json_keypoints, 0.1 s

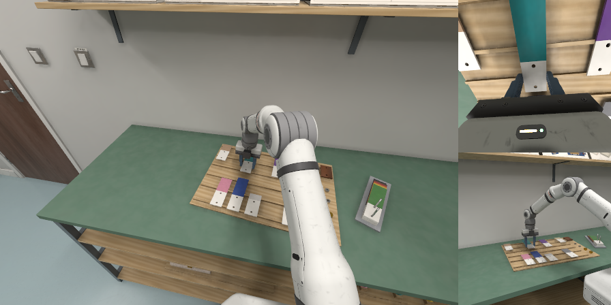R 687 213 45, 0 1 -100, -11 -99 -1, 49. Base. Camera 7 167 698, 75 15 -65, 19 -98 0
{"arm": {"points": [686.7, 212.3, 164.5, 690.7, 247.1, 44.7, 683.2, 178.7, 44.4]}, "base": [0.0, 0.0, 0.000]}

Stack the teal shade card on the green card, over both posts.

{"arm": {"points": [685.2, 205.9, 208.2, 689.0, 235.2, 88.4, 681.7, 177.8, 88.1]}}
